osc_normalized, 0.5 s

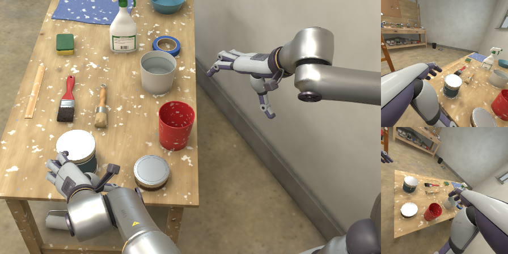R 446 -128 400, 0 0 -100, 100 9 0, 106, tips 17 -41 116, 32 145 114, 6 146 114, -21 146 111. L 539 232 256, 25 -61 -76, -92 -39 1, 106, tips 16 34 121, 31 -137 121, 5 -139 122, -20 -138 119. Camera 27 470 1108, 44 -47 -76, -63 -77 11

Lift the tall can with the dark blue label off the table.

[0.000, 0.000, 0.000, 0.000, 0.000, 0.000, -1.00, 0.000, 0.000, 0.000, 0.000, 0.000, 0.000, 0.000, 0.000, 0.000, 0.000, 0.000, 0.000, 0.261, 0.068, -0.480, -0.418, -0.170, 0.351, -1.00, 0.000, -0.035, 0.027, -0.004, 0.029, 0.019, 0.000, 0.028, 0.020, 0.003, 0.027, 0.021]
